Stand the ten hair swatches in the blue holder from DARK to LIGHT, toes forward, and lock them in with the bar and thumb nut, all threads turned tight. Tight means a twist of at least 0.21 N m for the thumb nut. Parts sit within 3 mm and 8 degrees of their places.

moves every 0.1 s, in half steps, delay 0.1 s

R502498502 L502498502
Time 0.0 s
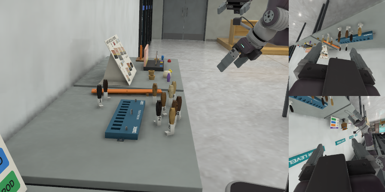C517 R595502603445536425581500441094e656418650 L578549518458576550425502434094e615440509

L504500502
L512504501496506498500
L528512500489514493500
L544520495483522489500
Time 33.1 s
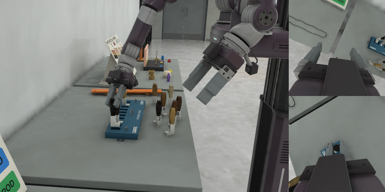C517 R473587509474576440408501540022e522486560 L533549425440579489481499598094e572435444

R502514500
R502514502
R502512502
R503512504
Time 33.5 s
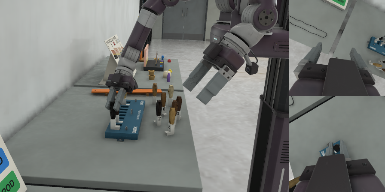C517 R473590509474575440408501540022e522489559 L533549425440579489481499598094e572435444

hold
hold
hold
hold
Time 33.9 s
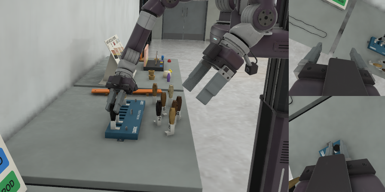C517 R473591509474576440408501540022e522489559 L533549425440579489481499598094e572435444

R502498502
R502502502
R502506502
R502506502500500500510
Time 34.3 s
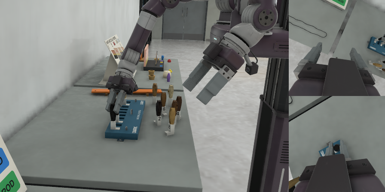C517 R473592509474576440408501540022e522490559 L533549425440579489481499598094e572435444

R502502502500500500507
hold
hold
R502480502500496500500
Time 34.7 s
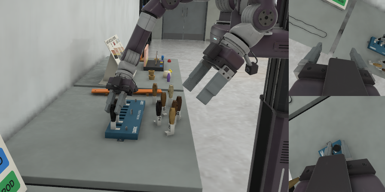C517 R473592509475576440408501540029e522491559 L533549425440579489481499598094e572435444

R504448501500490500500
R506418501500480500517
R515400501500470500500
R523390504500464500500
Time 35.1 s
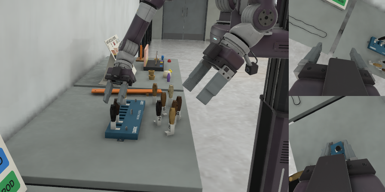C517 R474578508482576437404500528046e522478561 L533549425440579489481499598094e572435444

R534390507500462498500
R551402512500462498500
R575420516500462498500
R598446521500460498500
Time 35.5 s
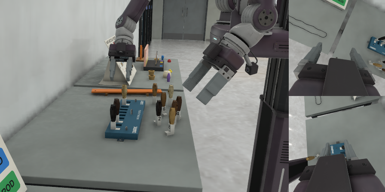C517 R484557511499576435400500502046e525460565 L533549425440579489481499598094e572435444

R613470524500460498500
R617492526498460498500
R615510526498460498500
R605534526500462498500
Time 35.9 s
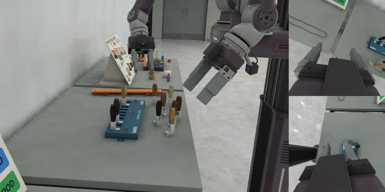C517 R507555516517575436403500474046e530452566 L533549425440579489481499598094e572435444

R590562523500462498500
R569584519500460498500
R545596513500462500500
R529588511500462500500
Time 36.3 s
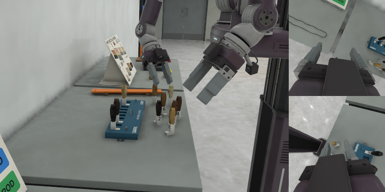C517 R521572519534575444415500448046e526465563 L533549425440579489481499598094e572435444

R518570509500462500500
R509544506500472502500
R505518505500488502500
hold
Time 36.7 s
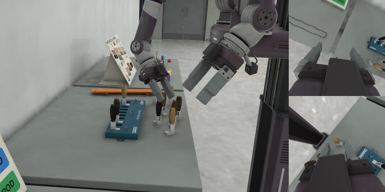C517 R524583520545575452427500432046e523476560 L533549425440579489481499598094e572435444

hold
hold
hold
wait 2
R511522492500498500500
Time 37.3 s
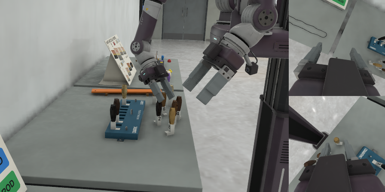C517 R523582520544576452427500432046e523476560 L533549425440579489481499598094e572435444

R521544482500496500500
R524550479
R523542481
R519530484
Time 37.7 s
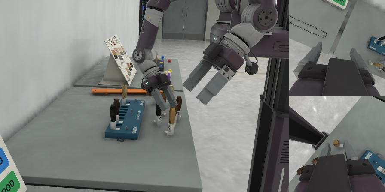C517 R528592516546575453428501431046e524485556 L533549425440579489481499598094e572435444

R515520491
R507510496
hold
hold
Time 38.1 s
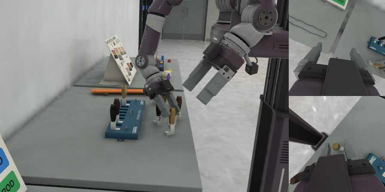C517 R529595514545576453428500431046e525487554 L533549425440579489481499598094e572435444

R502498502500498500466
hold
hold
hold
hold
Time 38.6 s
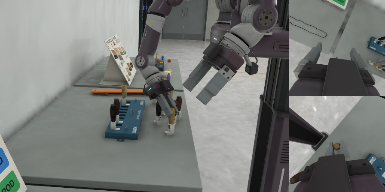C517 R529595514546575453428500430022e525487554 L533549425440579489481499598094e572435444

hold
R500478502500508500500
R498460500500518500500
R498456500500526500500
R496462501500532500500
R494466501500538500500
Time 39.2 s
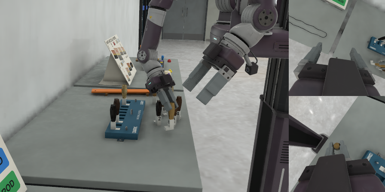C517 R528588514538576447419500442022e526477556 L533549425440579489481499598094e572435444

R492466502500540500500
R491466504498538500500
R489468506500538500500
R487470509500538500500
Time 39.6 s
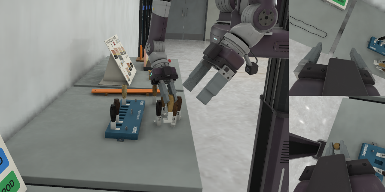C517 R526581514521576438405500467022e529469558 L533549425440579489481499598094e572435444

R486472511500538500500
R483472516500538500500
R481474516500538500500
R481476518500538500500
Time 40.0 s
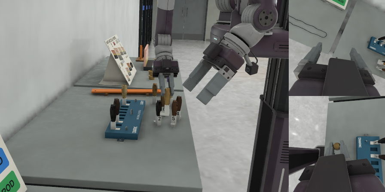C517 R522575517503576435400500496022e532463561 L533549425440579489481499598094e572435444

R480478520500538500500
R478480521500538500500
R476484523500538500500
R474486525500540502500
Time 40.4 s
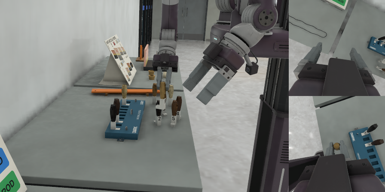C517 R518571521485575436403501524022e535458562 L533549425440579489481499598094e572435444

R475488527500540502500
R474488525500538502500
R475490527500538500500
R475494527502538500500
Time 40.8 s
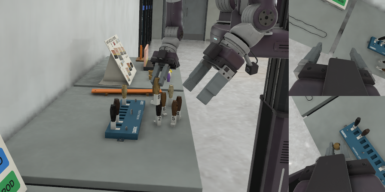C517 R511568527465575444416501554022e537456563 L533549425440579489481499598094e572435444

R475496529502540500500
R475496529500540502500
R475496529500538502500
R475498529500538502500
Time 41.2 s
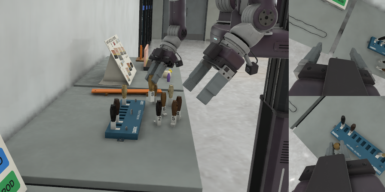C517 R506568532452575455432501573022e539455561 L533549425440579489481499598094e572435444

R476498531500540500500
R476498531500540500500
R475500529502540502500
R475502529502540502500
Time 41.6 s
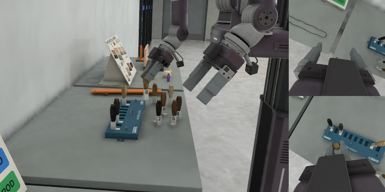C517 R501568539442575470455501590022e541455559 L533549425440579489481499598094e572435444

R478502531500538500500
R478502531500538500500
R478502533500540502500
R478502531500540502500
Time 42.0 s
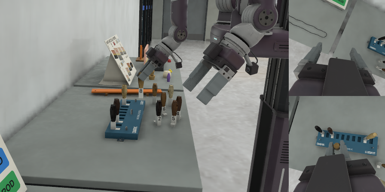C517 R496568545436576488483501598022e541456557 L533549425440579489481499598094e572435444

R480504531500540500500
R482504530502538500500
R480502531502538502500
R480504531500540502500
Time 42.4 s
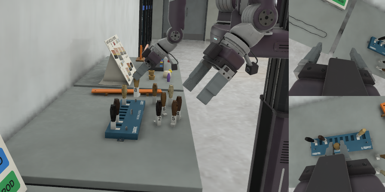C517 R491569552435576507511500599022e539458554 L533549425440579489481499598094e572435444

R482506530500540500500
R482506530500538500500
R482504530500538502500
R482504530500538502500
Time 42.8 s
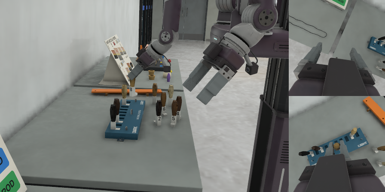C517 R487571558440576526539500592022e536461553 L533549425440579489481499598094e572435444

R483506530500538500500
R485508529500538500500
R485508529500540500500
R485508529500540500500
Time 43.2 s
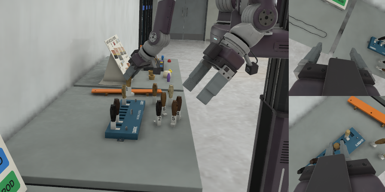C517 R483573564449576542564500577022e532464553 L533549425440579489481499598094e572435444

R487510529500538502500
R489512527500538502500
R489514527500538500500
R491516524500538500500
